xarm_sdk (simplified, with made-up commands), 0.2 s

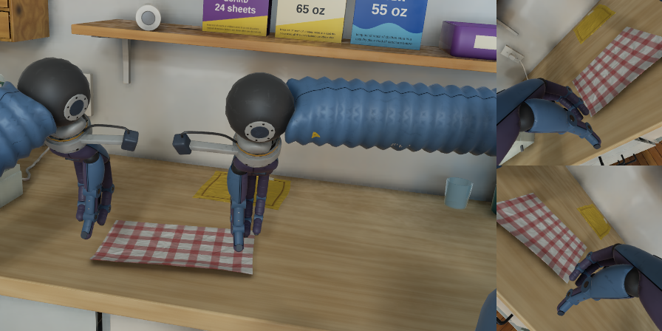R 567 355 106, -5 -1 -100, 99 15 -5, 38, tips 15 15 144, 23 67 142, 6 67 142, -11 69 138. L 535 581 106, -5 -1 -100, -99 -15 5, 36, tips 15 -16 144, 23 -67 142, 6 -68 142, -11 -69 138. Camera -184 230 469, 94 15 -31, 18 -98 7
right.set_servo_cartesian([567.3, 355.3, 106.3, -176.9, -0.2, 98.4])
right.set_gripper_position(275)
right.move_thumb(14.8, 14.7, 144.5)
right.move_index(23.2, 67.3, 141.9)
right.move_middle(6.0, 67.4, 142.0)
right.move_ring(-10.6, 68.6, 137.8)
left.set_servo_cartesian([535.4, 581.1, 105.6, 177.0, -0.1, -81.2])
left.set_gripper_position(265)
left.move_thumb(15.1, -16.3, 144.4)
left.move_index(23.1, -67.4, 141.8)
left.move_middle(6.2, -67.6, 141.8)
left.move_ring(-10.5, -68.6, 137.8)

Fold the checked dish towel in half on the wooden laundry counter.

right.set_servo_cartesian([564.3, 354.5, 124.9, -177.9, -0.4, 98.4])
right.move_thumb(14.7, 15.2, 144.4)
right.move_middle(6.0, 66.6, 141.9)
right.move_ring(-10.6, 68.7, 137.7)
left.set_servo_cartesian([533.2, 580.3, 124.8, 177.9, 0.1, -81.3])
left.move_thumb(15.2, -15.1, 144.3)
left.move_ring(-10.6, -68.7, 137.7)
